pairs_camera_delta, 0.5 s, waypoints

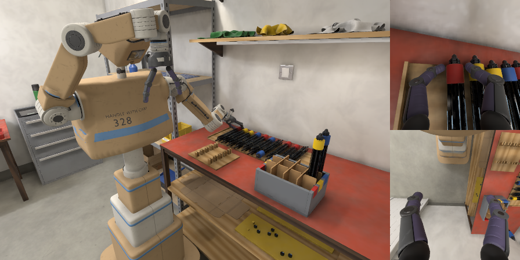R -113 -128 781, 4 92 39, 74 -28 61, 126, tips 0 -74 146, 0 74 147. L 327 -14 1597, 70 52 49, 62 -9 -78, 39, tips 0 28 146, 0 -28 146. Base. Camera 1447, -4 -92 -39

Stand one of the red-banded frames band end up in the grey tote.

R: position x=+0 y=+0 z=+0 | L: position x=+0 y=+0 z=+0 grip=-26 thumb thumb_x=+0 thumb_y=-16 thumb_z=-4 index index_x=+0 index_y=+18 index_z=-5 | base forward=+0 left=+0 turn_left=+0.0
